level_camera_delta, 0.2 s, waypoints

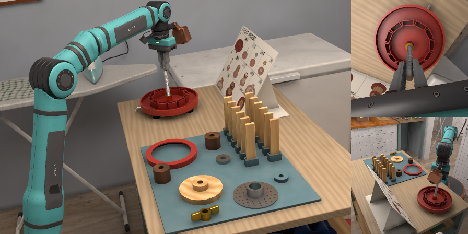R -112 629 1805, 0 100 0, -78 0 63, 15. Base. Camera 820, -5 43 90, 99 11 0

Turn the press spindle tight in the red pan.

R500500500500564500485 B500500499
